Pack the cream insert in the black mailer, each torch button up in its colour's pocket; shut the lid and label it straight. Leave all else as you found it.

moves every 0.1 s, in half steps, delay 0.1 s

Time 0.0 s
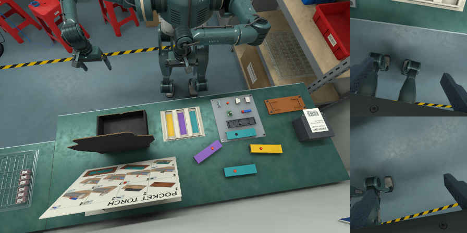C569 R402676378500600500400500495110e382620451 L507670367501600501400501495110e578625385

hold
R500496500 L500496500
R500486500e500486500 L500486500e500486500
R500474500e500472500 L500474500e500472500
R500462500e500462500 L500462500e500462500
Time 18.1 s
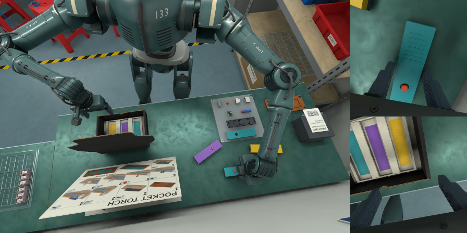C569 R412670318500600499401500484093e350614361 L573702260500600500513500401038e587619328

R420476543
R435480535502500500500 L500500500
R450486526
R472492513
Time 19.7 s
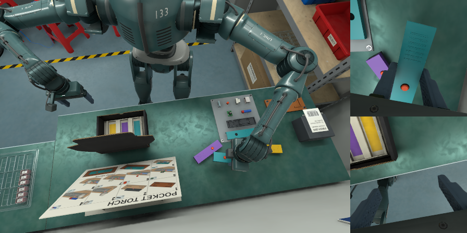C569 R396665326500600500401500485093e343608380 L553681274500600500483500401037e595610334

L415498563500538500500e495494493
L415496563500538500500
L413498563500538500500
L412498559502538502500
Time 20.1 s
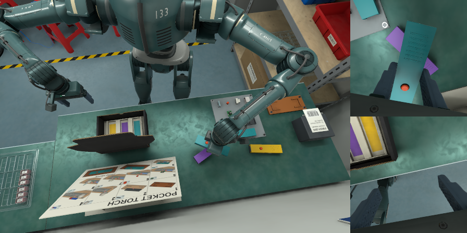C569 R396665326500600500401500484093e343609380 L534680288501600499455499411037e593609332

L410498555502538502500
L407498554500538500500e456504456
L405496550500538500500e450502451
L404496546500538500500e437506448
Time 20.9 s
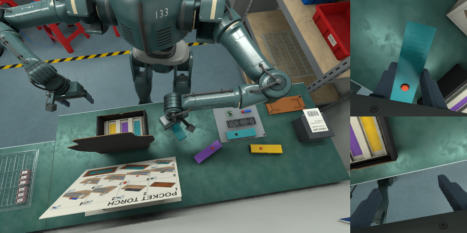C569 R396665326500600500401500484093e343609380 L493679308500600500414500450037e567612312

L400496531500538500500e399504462
L403496528500536500500
L411496527500532502500
L429496522500526502500
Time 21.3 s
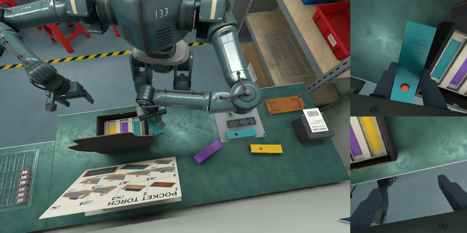C569 R396665326500600500401500484093e343609380 L472678314500600500403500475037e546613305

L446496517500520500500
L471498509500512500500
hold
L500500500
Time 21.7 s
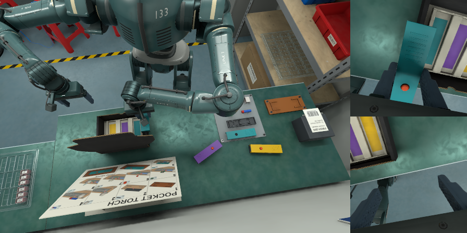C569 R396665326500600500401500484093e343609380 L465678316500600500401500485037e539613304

hold
L497502496
L481514483
L462530468
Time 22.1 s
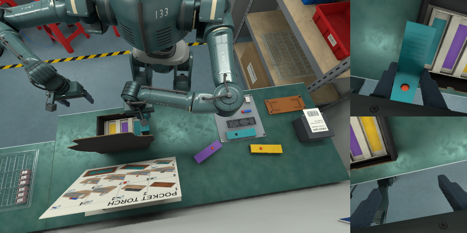C569 R396665326500600500401500484093e343609380 L463679315500600500401500484037e537614304

L447542458
L444550454
L462558468e459526507
L481562485e477526508
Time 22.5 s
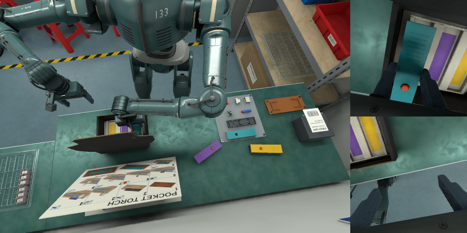C569 R396665326500600500401500485093e343609380 L453690306500600500401501484037e526620306

L493554495
L498540498
L500532498
L500526500
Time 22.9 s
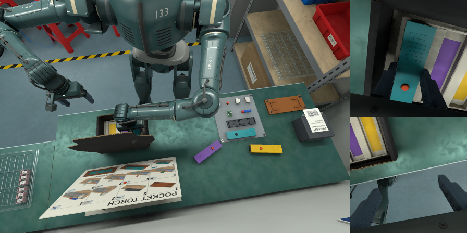C569 R396665326500600500401500484093e343608380 L452700306500600500401500485037e525625307

L500514500
hold
hold
L500500500
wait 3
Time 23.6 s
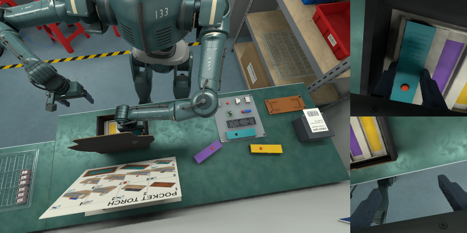C569 R396665326500600500401500484093e343608380 L452701306500600500401500485037e524626307

L500500500500500500510
L500500500500500500509
hold
hold
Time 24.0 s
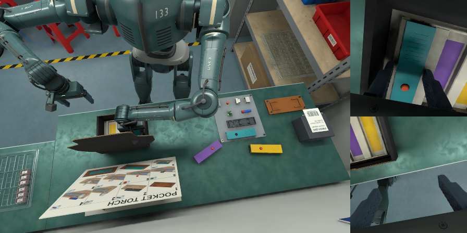C569 R396665326500600500401500484093e343608380 L452701306500600500401500485046e524626307

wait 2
R476500488 L500474502
R451500474 L501446506
R435500464 L501422508
R433500460 L508412509500502500510
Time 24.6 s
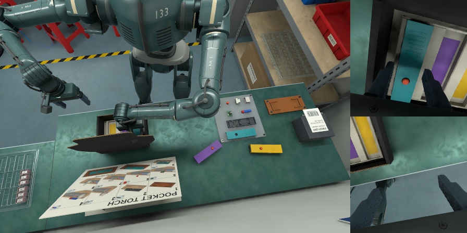C569 R390665323500600500401500484093e343608382 L452693306500600500401500485046e526621306

R440500467 L536424510500512500500e543454489
R455500475 L569448515500522500500e570462493
R477498485 L590474516500526498500e583474499
R493498495 L598492516500530498500
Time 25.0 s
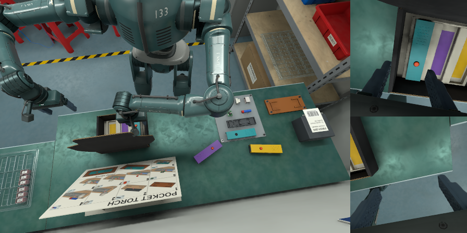C569 R378665316500600500401500485093e343608382 L462679309500600499400499496056e539613304

L602502516502532500500
R500500500 L602502514500532500500
L603502510500532498500
L604500501500532498500
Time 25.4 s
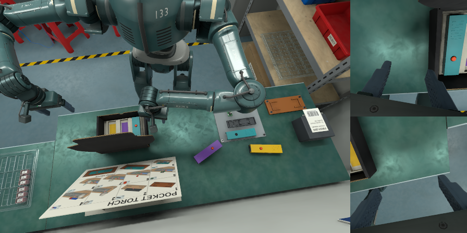C569 R378665316500600500401500484093e343608383 L484678312499600499402499519056e562611309

L602500491500532498500e595478545
L601502484500532498500
L599502476502534498500
L598500468500534498500
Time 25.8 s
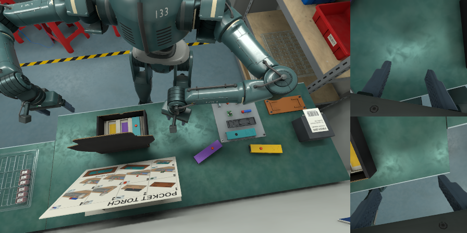C569 R378665316500600500401500484093e343608383 L506679310500600500409500542056e582608321

L595500458500532498500
L592500453500532498500
L589500447500532498500
L586500445500532498500
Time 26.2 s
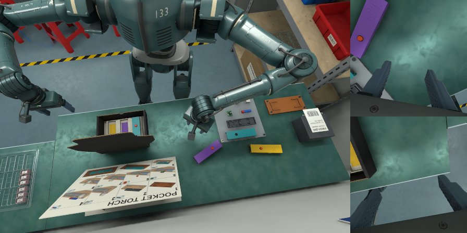C569 R378665316500600500401500484093e343608383 L527679301500600500422500563056e594606333

L583498448500530498500
L575498453500528500500e518490525
L561500462500522500500
L546500472500516498500
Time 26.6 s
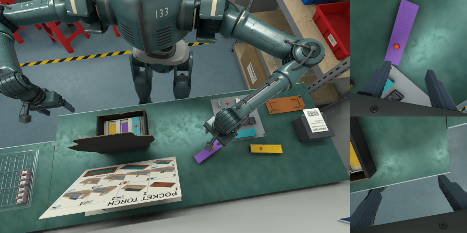C569 R378665316500600500401500484093e343608383 L544678290499600500438499578056e598605339

L524500484500510498500
L507500495
hold
hold
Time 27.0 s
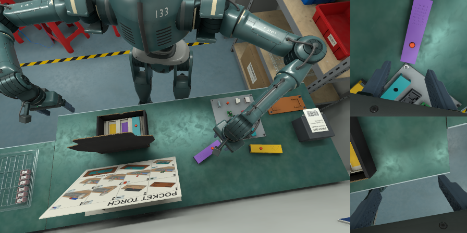C569 R378665316500600500401500484093e343608383 L549678287500600500442500582056e599605340

L484522490
L470546481
L464560478
L464562478498500500500
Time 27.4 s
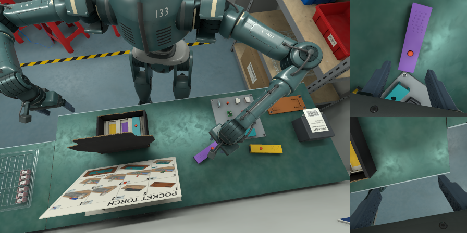C569 R378665316500600500401500484093e343608382 L543687284500600500442500582056e594608334

L473560484
L482554489
L489548494e481514481
L493544495
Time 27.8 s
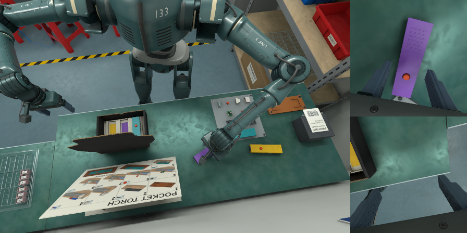C569 R378665316500600500401500484093e343608382 L539699282500600500442500582056e589613328

L497526496
hold
hold
L500498500500500500471
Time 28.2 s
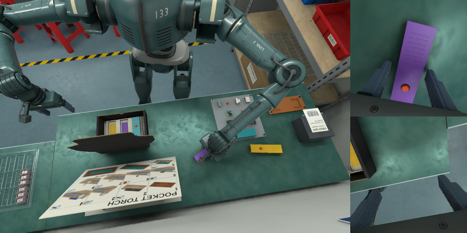C569 R378665316500600500401500484093e343608383 L539702281500600499442501582056e588614327

hold
L500500500
hold
hold
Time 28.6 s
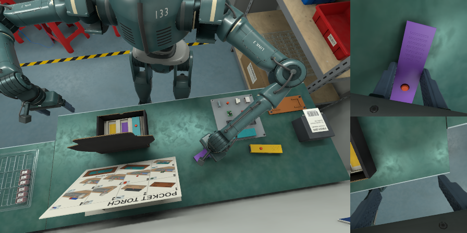C569 R378665316500600500401500485093e343608383 L539702281500600499442501582037e588614327

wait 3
L502470502
L501440504
L492418511500496500500
L478414526500490500500
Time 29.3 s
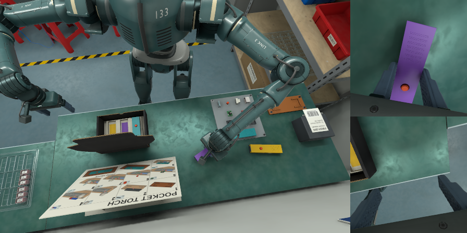C569 R378665316500600500401500484093e343608383 L539694282500600499442501582037e591610329

L457432546500480500500
L437458561500472502500e495482493
L424480569502470502500
L422494569502468502500
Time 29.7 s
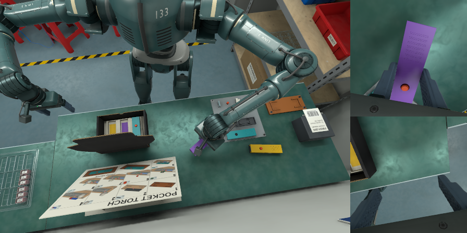C569 R378665316500600500401500484093e343608382 L528681292500600499429501571037e590606328

L418498568500466502500
L415498564500466502500
L410498557502464500500
L404498546502464500500
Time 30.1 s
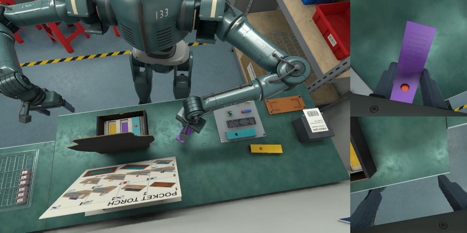C569 R378665316500600500401500484093e343608382 L510680307500600499414501551037e580609319

L401496536500464502500e414512447
L397496527500464502500e405510451
L393496517500464502500e396510456
L396498507500464502500
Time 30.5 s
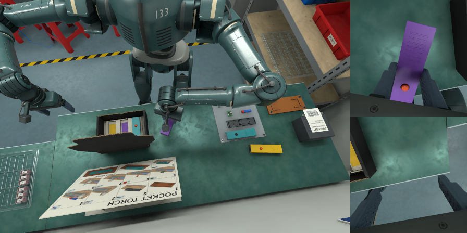C569 R378665316500600500401500484093e343608382 L488680314501600500404501527037e559611308

L394496499500466502500
L396496497500468502500
L400496496500468502500
L406496495500470502500
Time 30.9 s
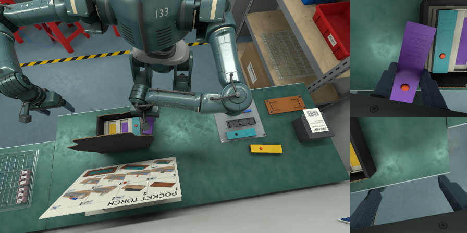C569 R378665316500600500401500484093e343608382 L465679314500600500400500502037e537615305

L424496494500476500500e427502502
L445498497500484500500e446496503
L469500497498492502500
hold
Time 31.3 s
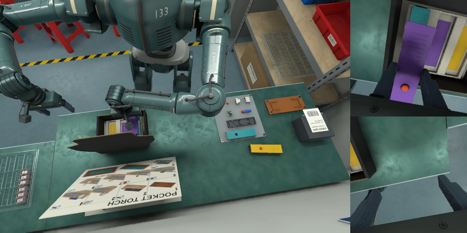C569 R378666316500600500401500484093e343608382 L450679313500600500401500486037e524615305

L502498500500500500500
L502498500
hold
L497502496
